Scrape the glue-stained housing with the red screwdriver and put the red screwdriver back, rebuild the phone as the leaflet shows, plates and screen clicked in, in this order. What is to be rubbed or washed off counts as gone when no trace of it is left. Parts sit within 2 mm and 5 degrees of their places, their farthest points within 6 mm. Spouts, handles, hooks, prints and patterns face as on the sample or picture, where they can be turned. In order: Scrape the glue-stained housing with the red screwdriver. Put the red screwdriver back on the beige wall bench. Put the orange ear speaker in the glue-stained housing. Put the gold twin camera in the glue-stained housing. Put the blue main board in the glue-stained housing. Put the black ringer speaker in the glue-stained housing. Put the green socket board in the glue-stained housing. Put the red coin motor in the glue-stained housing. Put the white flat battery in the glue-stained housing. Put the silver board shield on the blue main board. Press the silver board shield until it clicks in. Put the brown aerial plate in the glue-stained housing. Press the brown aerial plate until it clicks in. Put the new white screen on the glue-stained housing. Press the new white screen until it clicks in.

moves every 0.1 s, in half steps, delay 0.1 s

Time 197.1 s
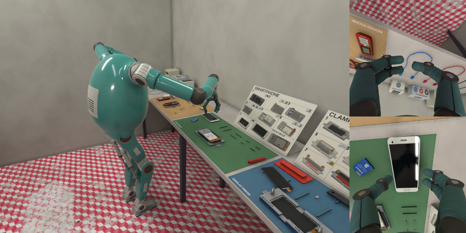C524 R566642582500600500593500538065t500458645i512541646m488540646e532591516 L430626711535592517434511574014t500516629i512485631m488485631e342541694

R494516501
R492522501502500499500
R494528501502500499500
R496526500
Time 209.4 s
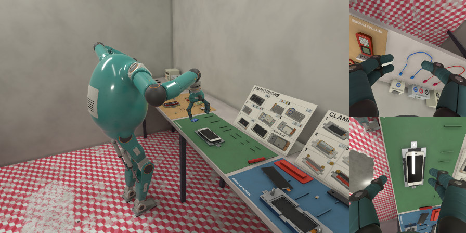C524 R536617517516598508590482541090t500446645i512553647m488553647e481568453 L430626711535592517434511574054t500536634i512465635m488465636e342541694

R500502500
hold
hold
hold
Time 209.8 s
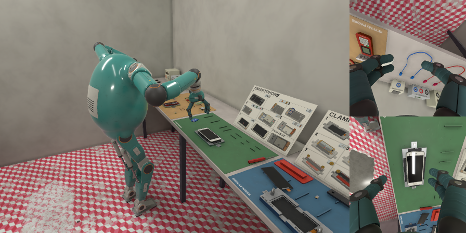C524 R536618517516598508590483541090t500446645i512553647m488553647e481568453 L430626711535592517434511574054t500536634i512465635m488465636e342541694

hold
hold
hold
hold
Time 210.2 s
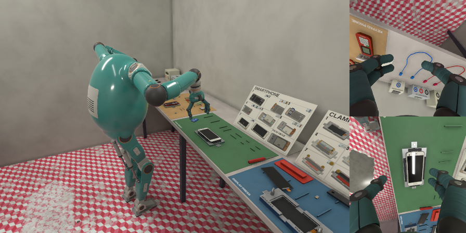C524 R536618517516598508590483541090t500446645i512553647m488553647e481568453 L430626711535592517434511574054t500536634i512465635m488465636e342541694

done
